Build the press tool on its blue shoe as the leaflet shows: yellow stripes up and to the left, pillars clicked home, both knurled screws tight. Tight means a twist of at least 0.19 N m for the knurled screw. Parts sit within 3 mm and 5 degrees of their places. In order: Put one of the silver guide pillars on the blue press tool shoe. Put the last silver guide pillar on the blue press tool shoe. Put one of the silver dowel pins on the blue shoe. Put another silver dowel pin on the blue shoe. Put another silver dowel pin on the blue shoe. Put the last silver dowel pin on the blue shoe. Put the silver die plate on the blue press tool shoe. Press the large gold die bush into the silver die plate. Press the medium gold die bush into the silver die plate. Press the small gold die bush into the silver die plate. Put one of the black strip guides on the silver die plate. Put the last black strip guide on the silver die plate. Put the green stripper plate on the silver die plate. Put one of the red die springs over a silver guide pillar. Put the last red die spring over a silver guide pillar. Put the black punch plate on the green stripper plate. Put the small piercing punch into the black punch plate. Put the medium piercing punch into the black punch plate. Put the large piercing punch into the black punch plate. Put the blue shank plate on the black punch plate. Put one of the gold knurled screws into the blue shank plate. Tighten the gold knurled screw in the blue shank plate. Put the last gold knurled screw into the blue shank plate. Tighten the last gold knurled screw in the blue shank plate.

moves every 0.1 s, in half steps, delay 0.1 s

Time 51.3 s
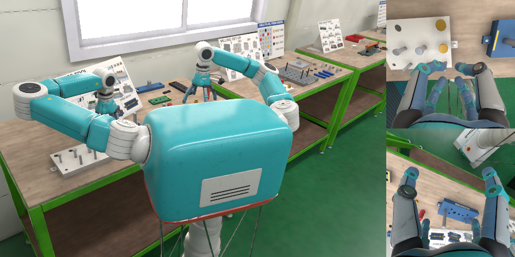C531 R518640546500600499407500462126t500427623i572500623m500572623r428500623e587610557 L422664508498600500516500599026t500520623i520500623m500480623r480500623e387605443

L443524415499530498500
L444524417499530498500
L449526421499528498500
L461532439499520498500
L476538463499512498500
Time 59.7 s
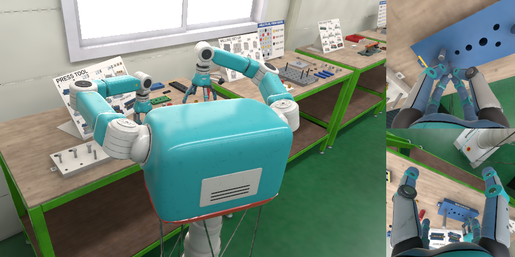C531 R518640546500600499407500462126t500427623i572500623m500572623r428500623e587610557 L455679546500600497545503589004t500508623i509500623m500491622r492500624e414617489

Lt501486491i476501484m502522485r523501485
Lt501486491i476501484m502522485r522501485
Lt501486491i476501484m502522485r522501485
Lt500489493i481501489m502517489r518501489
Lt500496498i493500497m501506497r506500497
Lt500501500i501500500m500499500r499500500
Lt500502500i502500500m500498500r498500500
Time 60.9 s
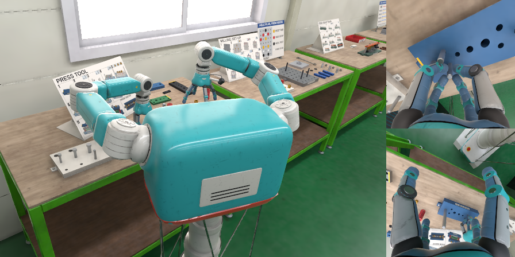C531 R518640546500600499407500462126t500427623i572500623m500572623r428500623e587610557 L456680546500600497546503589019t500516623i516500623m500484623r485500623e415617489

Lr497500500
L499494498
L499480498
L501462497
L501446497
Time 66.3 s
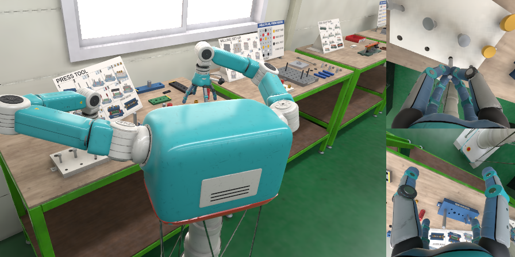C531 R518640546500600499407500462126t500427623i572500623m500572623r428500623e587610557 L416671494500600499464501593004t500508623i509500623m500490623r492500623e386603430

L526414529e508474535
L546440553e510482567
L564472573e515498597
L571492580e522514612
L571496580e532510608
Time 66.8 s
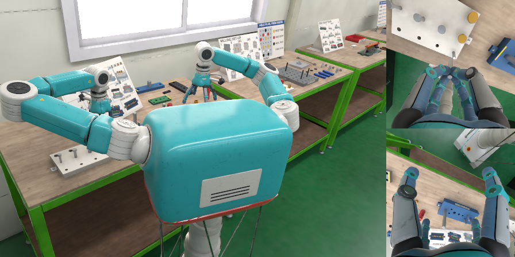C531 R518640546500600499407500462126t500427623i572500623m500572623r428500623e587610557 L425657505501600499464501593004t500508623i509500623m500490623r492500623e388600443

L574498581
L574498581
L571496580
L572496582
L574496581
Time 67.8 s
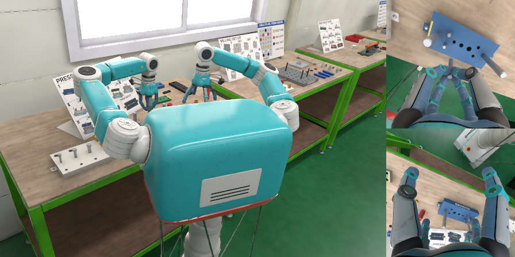C531 R518640546500600499407500462126t500427623i572500623m500572623r428500623e587610557 L466657553500600499464501593004t500508623i509500623m500490623r492500623e426605496

L542522547
L526530529
L513538513
L507540507
L504538502
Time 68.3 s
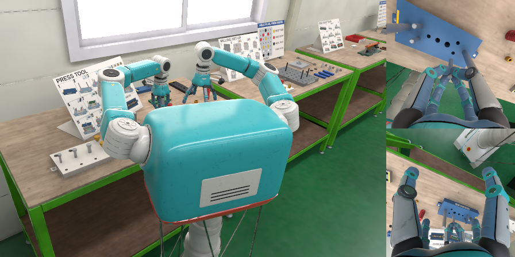C531 R518640546500600499407500462126t500427623i572500623m500572623r428500623e587610557 L474664562500600499464501593004t500508623i509500623m500490623r492500623e436609501

L502534499
L501518497
L501504497
hold
hold
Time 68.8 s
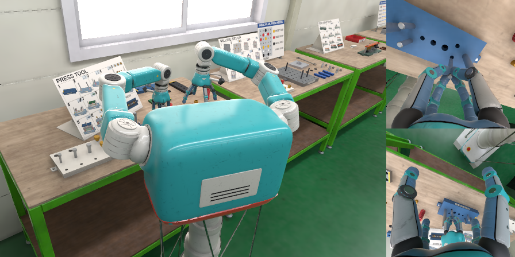C531 R518640546500600499407500462126t500427623i572500623m500572623r428500623e587610557 L474672563500600499464501593004t500508623i509500623m500490623r492500623e437613501

L499500503i478499484r520499486
L499504506498500501500
L499508503496500500500
L501508502496500500500
L500508500
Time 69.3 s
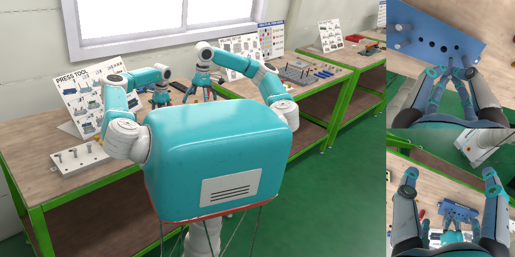C531 R518640546500600499407500462126t500427623i572500623m500572623r428500623e587610557 L474673564500600497464503593004t500508623i509500623m500490623r492500623e439614502

L500508500i478499485r520499487
hold
hold
L501496497i478499484r520499487
Li478499484r520499487
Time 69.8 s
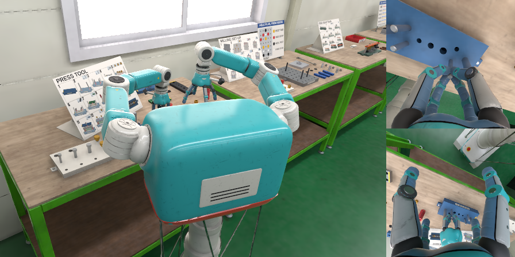C531 R518640546500600499407500462126t500427623i572500623m500572623r428500623e587610557 L474675564500600497464503593004t500508623i509500623m500490623r492500623e440615502

L501498497i478499484r520499487
L502508499i478499485r520499487
L500516500i478499485r520499487
L501520497i478499485r520499487
L501518497i478499485r520499487
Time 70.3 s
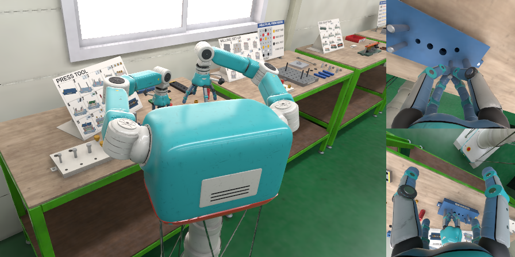C531 R518640546500600499407500462126t500427623i572500623m500572623r428500623e587610557 L474677564500600497464503593004t500508623i509500623m500490623r492500623e440616502

L502510499i478499485r520499487
Li478499485r520499487
Li478499485r520498487
Li478498485r520498487
Lt500490494i483499489m500518489r515499491
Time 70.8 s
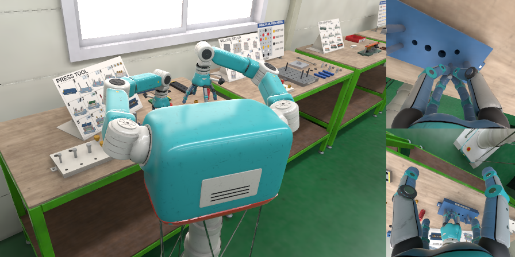C531 R518640546500600499407500462126t500427623i572500623m500572623r428500623e587610557 L474680564500600497464503593004t500508623i509500623m500490623r492500623e440618502

L501500497t500496498i494500497m500506497r505500497
Lt500501500i501500500m500499500r499500500
Lt500502500i502500500m500498500r498500500
Lt500503500i503500500m500497500r497500500
Lt500504500i504500500m500496500r496500500
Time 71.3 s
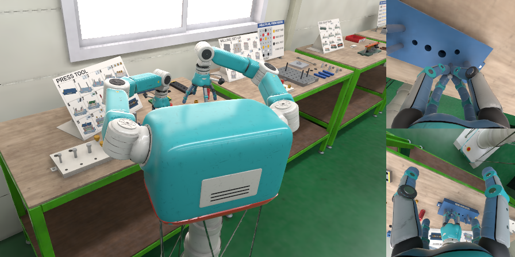C531 R518640546500600499407500462126t500427623i572500623m500572623r428500623e587610557 L474680564500600497464503593009t500510623i511500623m500488623r489500623e440618502

Lt500510500i509500500m500491500r491500500
Lt500508500i507500500m500493500
hold
Lt500502500
L499494498
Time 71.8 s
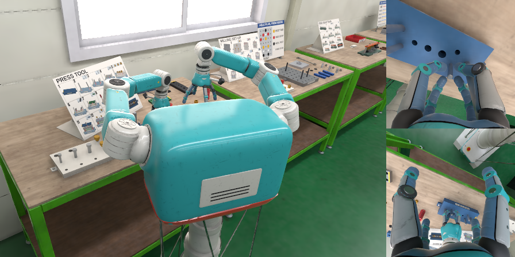C531 R518640546500600499407500462126t500427623i572500623m500572623r428500623e587610557 L474680564500600497464503593025t500519623i519500623m500480623r481500623e440618502

L499478498
L502460499
L502440499
L501426497
L496408493500502500500
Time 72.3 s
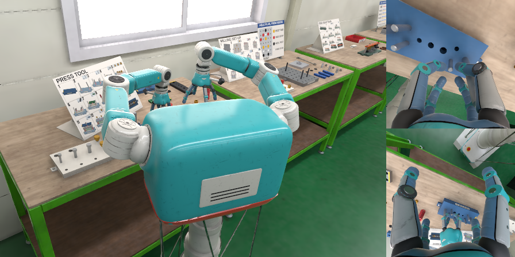C531 R518640546500600499407500462126t500427623i572500623m500572623r428500623e587610557 L474673564500600497464503593026t500519623i519500623m500480623r480500623e440614502

L492402484500506500500
L472418461500514500500
L452444436500524500500
L438476421502532499500
L433500415501534497500
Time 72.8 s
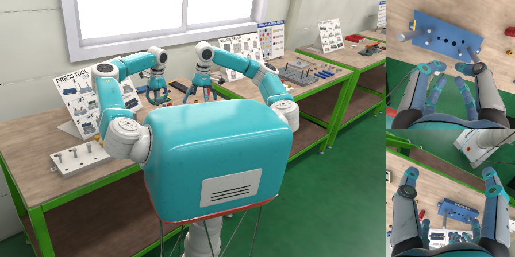C531 R518640546500600499407500462126t500427623i572500623m500572623r428500623e587610557 L466651554499600498477502597026t500519623i519500623m500480623r480500623e424602494

L434508412499534498500
L435508413500534500500
L434508412500534500500
L435508413500534500500
L432508413500534500500
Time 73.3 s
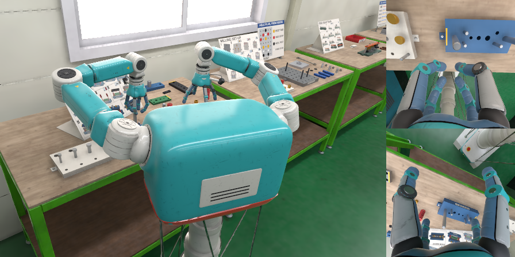C531 R518640546500600499407500462126t500427623i572500623m500572623r428500623e587610557 L450654533500600499506501600026t500519623i519500623m500480623r480500623e404603478

L433508415499534498500
L437514417499534498500
L443524422500530500500
L455532441500524500500
L469540458500516500500
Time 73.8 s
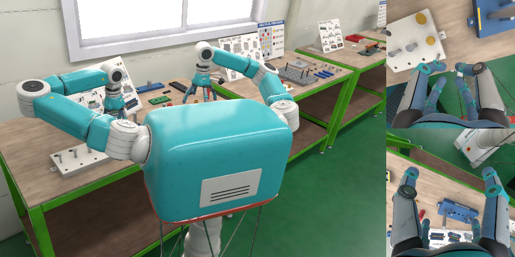C531 R518640546500600499407500462126t500427623i572500623m500572623r428500623e587610557 L431659508500600499539500592026t500519623i519500623m500480623r480500623e388605449

L481548474500510500500e491510470
L490552485500506500500
L496552493
L498552497
L499548498
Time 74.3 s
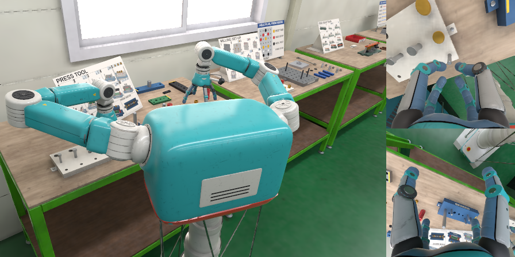C531 R518640546500600499407500462126t500427623i572500623m500572623r428500623e587610557 L427673503501600499546500589026t500519623i519500623m500480623r480500623e387610445

L502540499
L502522499
L502506499
hold
hold
